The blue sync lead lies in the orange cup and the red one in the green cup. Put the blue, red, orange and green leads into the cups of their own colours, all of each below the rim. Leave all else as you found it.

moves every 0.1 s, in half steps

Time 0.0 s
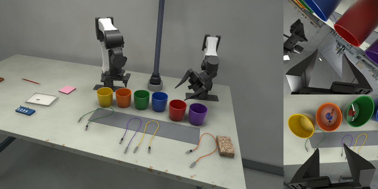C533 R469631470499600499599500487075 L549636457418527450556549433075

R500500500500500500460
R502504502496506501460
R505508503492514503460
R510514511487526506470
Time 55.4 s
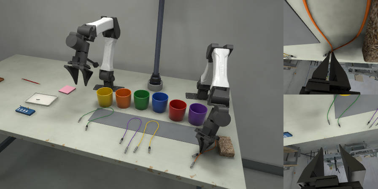C533 R426628463488586450596497472050 L567671396462584462571500429003

hold
L498504502502500500497
hold
L498500502502500500505
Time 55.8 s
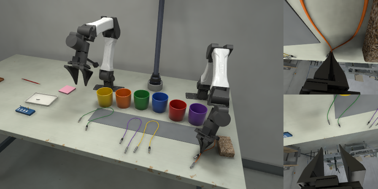C533 R426628463488586450596497472050 L566671396462584462571500429002

L497470508504500501500
L494432515505502503500
L484398527502504512500
L469378539495506523500
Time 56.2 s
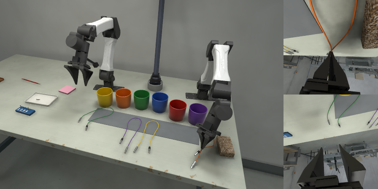C533 R426628463488586450596497472050 L566661396460583460570500429003

L458376542490510532500
L449378540483512537500
L437380539479512539500
L426380545477514540500
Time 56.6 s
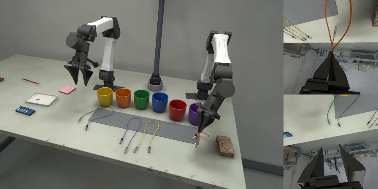C533 R426628463488586450596497472050 L560643402447572456566503425003

L410388551475514540500
L399400559475512538500
L392418564479508533500
L386430563480504531500
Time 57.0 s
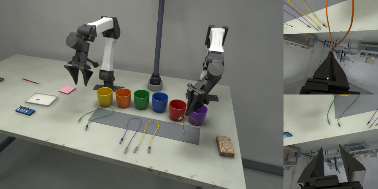C533 R426628463488586450596497472050 L545630412433558453559504420003

L381444560480502527500
L381454558481500525500
L381458558481498525500
L383456557481496525500
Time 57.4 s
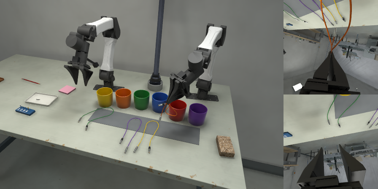C533 R426628463488586450596497472050 L527625424425547454554505416003

L381454556482494527500
L380450554482494527500
L380448552482494529500
L380444550482494529500
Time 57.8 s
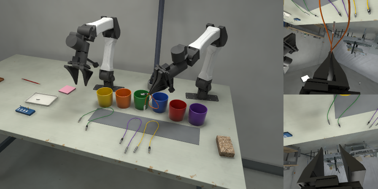C533 R426628463488586450596497472050 L508620436419536454551504414003

L378446552482494529500
L379446556484494529500
L379442556482494531500
L383442555482494531500
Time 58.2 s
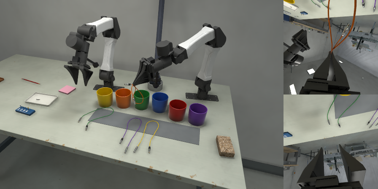C533 R426628463488586450596497472050 L489616447414525455548503412003

L390446548484494529500
L403448540485494524500
L430456522489494520500
L461466508
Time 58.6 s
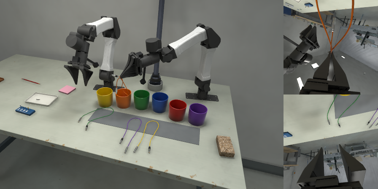C533 R426628463488586450596497472050 L475611455412515454547502411003

hold
hold
hold
hold
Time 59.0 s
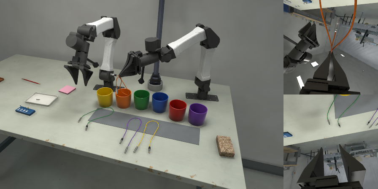C533 R426628463488586450596497472050 L474610455413513452548502412003

hold
hold
hold
hold
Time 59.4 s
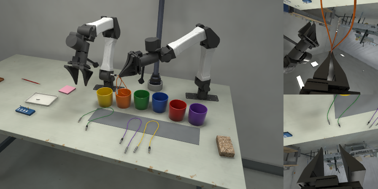C533 R426628463488586450596497472050 L474610455413513452548502412003

hold
hold
hold
hold
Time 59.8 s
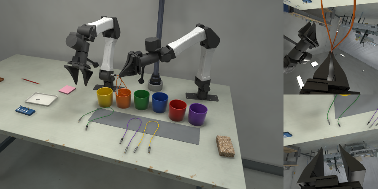C533 R426628463488586450596497472050 L474610455413513452548502412003

L495494523
L493498551503500506500
L490500582
L492500596
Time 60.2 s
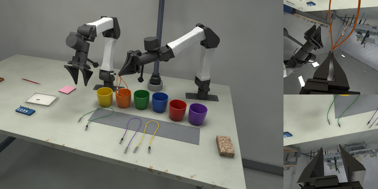C533 R426628463488586450596497472050 L473611463412514455546502411003

L491510592501494504500
L497524577501492504500
L503542552
L508552529
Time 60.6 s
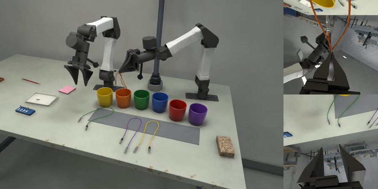C533 R426628463488586450596497472050 L472617477412515455545501411003

L513556518
L517552520501494506500
L520556523504498501500
L520560523507502491500
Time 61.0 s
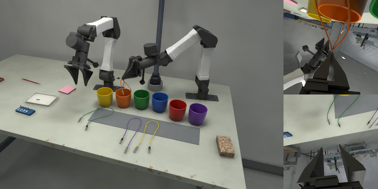C533 R426628463488586450596497472050 L475628481413518454547500412003

L513552518512506482500
L508538511516508471500
L505536509521510461500
L510540511523512452500
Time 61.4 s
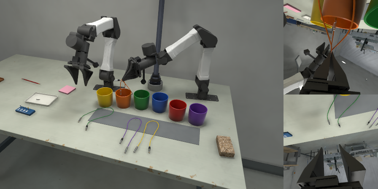C533 R426628463488586450596497472050 L475630481413527458544501410003

L518552514524512444500
L525562517526514440500
L529564516525516436500
L533564516525516436500
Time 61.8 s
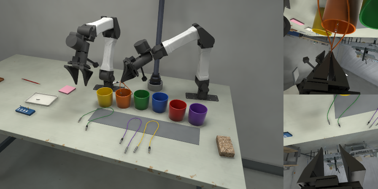C533 R426628463488586450596497472050 L474633481420548466539500408003

L535562515523516436500
L537558517523516438500
L537552517520516445500
L537544517517514453500
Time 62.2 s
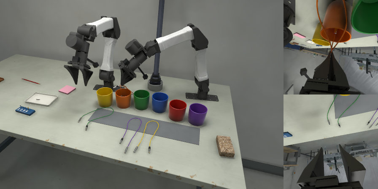C533 R426628463488586450596497472050 L475638482431568476534501406003

L537536515513510464500
hold
hold
L515510506
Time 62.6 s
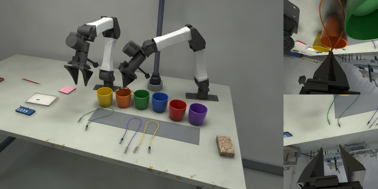C533 R426628463488586450596497472050 L478641483439577481532501405003

hold
hold
hold
hold
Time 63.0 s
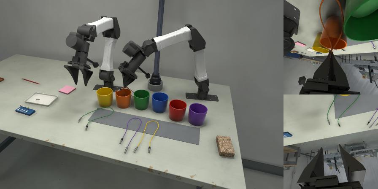C533 R426628463488586450596497472050 L479641484440577481531501405003

L502504502
hold
hold
hold
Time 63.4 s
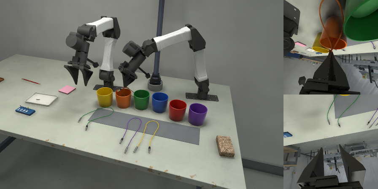C533 R426628463488586450596497472050 L479641484440577481531501405003

hold
L493486497495498511500
L485466492491492523500
L482446488485488538500
